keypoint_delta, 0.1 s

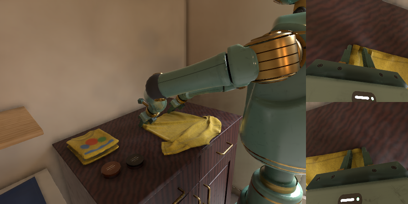R 90 468 1079, -45 76 46, 72 0 70, 30. L -88 470 913, -44 77 46, 72 -1 70, 32. Base. Camera 487, -2 35 94, 100 6 0

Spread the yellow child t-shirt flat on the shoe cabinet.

R498502499506501504500501497 L502502502496499497503499504 B500500500
